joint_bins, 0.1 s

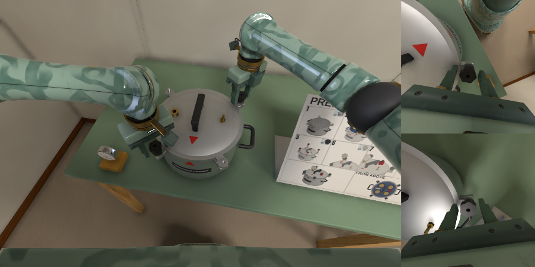R joints 75 18 -68 66 105 -117 -135, 573 -132 177, -1 0 -100, 61 -80 -1, 48. L joints 93 35 -103 119 108 -94 147, 382 121 180, 0 0 -100, -56 83 0, 48. Torso joints 355. Base. Head 0 56. Camera 131 0 619, 56 0 -83, 0 -100 0

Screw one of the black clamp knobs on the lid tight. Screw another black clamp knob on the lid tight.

128 129 128 129 127 129 129 112 128 128 128 128 128 128 128 111 128 128 128 128 128 128
